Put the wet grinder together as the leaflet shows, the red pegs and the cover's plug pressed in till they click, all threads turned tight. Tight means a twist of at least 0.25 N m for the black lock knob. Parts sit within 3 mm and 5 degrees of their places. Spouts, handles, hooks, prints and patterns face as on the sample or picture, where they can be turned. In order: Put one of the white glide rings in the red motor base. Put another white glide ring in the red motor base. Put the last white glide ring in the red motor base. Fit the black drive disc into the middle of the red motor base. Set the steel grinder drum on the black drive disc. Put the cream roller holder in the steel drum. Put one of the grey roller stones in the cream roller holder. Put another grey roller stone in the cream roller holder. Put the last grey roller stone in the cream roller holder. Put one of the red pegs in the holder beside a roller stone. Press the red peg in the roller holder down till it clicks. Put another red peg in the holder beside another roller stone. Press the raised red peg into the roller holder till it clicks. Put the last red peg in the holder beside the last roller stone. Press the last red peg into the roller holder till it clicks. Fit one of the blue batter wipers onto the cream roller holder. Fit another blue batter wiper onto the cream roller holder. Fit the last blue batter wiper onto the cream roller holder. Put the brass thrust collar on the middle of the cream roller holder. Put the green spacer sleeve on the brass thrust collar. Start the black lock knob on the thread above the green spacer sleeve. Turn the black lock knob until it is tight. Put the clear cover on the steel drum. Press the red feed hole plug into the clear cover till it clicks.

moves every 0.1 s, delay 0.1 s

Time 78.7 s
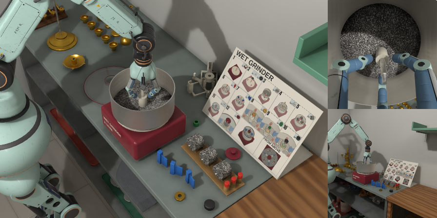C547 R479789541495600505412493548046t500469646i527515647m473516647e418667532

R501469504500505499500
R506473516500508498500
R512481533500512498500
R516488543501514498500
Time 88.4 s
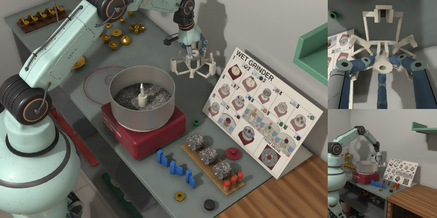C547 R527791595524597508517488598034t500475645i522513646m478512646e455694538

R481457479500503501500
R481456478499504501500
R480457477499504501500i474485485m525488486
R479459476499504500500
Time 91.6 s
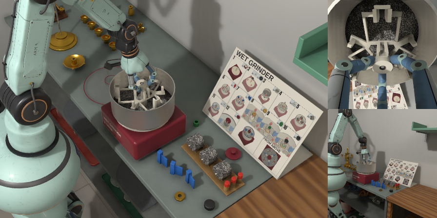C547 R479782542521598503541488591034t500475645i523513646m479512646e420655504

R500520500
R500518500
R500514500
R500510500
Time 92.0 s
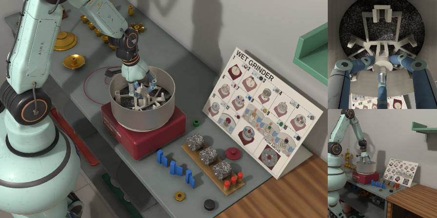C547 R479791542520598503540488591034t500475645i523513646m479512646e425657509

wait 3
R500501500t500515494i480488490m518490492
Rt500505498i493496497m507496498
Rt500499500i501500500m499500500
Rt500497500i502501500m498501500
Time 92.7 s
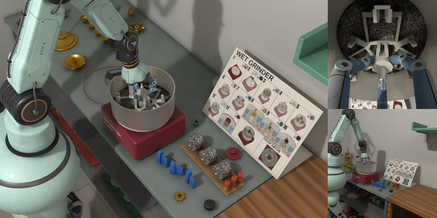C547 R479793542521598504540488591036t500474646i523513646m478513646e427658510

Rt500495500i504502500m496502500
Rt500487500i510506500m489507500
Rt500489500i509506500
Rt500494500i506504500m493504500
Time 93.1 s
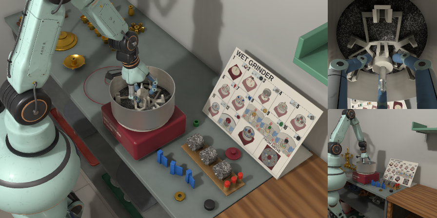C547 R479793542521598504540488591053t500465646i530517646m471517646e427659510

Rt500499501
Rt500500501
R501498500
R501491500
R504483499
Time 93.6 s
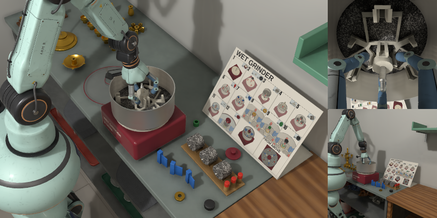C547 R479793542521598504540488591062t500461647i534519646m466519646e427658510

R516479498500502501500
R530478496500505503500
R541478494500507504500
R546478492500507504500
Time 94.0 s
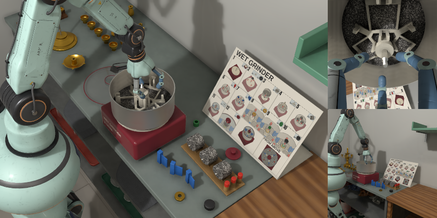C547 R486784541519598503544489589062t500461647i534519646m466519646e426657507

R547480488499508504500
R546486484499509504500
R545496477499509504500
R542507470499509504500
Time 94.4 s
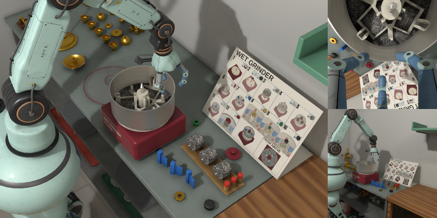C547 R506776535512599501555493583062t500461647i534519646m466519646e435660506

R535516466499509504500
R529522464499508503500
R526526463499508503500
R525527463499508503500
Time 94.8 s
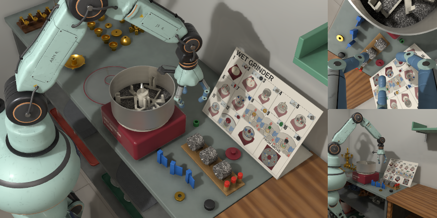C547 R521782521505600498566498575062t500461647i534519646m466519646e449668503

R524529463499508503500
R523531466499508503500
R518538474498508503500
R512545482498508503500
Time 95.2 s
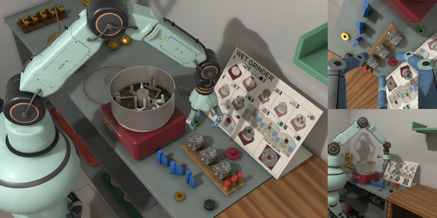C547 R531795504499600497575503567062t500461647i534519646m466519646e463679498

R506546492498507503500
R502542498498506503500
R500531500499504501500
R500519500
